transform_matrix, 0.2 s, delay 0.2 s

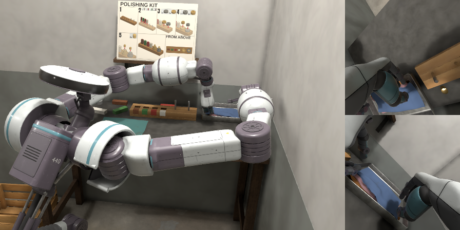R 972 -396 895, 44 -1 -90, 80 45 39, 25, tips 21 35 153, 30 81 154, 6 81 154. L 903 -207 889, 74 19 -64, 51 46 73, 25, tips 22 -35 153, 30 -81 155, 6 -80 154. Base. Camera -586 -866 1582, 78 46 -43, 52 -85 3
right matrix: -0.401 0.803 0.442 0.972 0.893 0.451 -0.009 -0.396 -0.206 0.391 -0.897 0.895; gripper: 0.025; thumb: 0.021 0.035 0.153; index: 0.030 0.081 0.154; middle: 0.006 0.081 0.154
left matrix: -0.433 0.508 0.744 0.903 0.868 0.458 0.193 -0.207 -0.243 0.730 -0.639 0.889; gripper: 0.025; thumb: 0.022 -0.035 0.153; index: 0.030 -0.081 0.155; middle: 0.006 -0.080 0.154
base: 0.000 0.000 0.000

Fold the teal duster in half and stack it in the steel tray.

right matrix: -0.403 0.826 0.394 0.965 0.892 0.451 -0.035 -0.399 -0.207 0.337 -0.918 0.902
left matrix: -0.445 0.504 0.740 0.895 0.855 0.484 0.185 -0.210 -0.264 0.715 -0.647 0.895; thumb: 0.022 -0.035 0.154
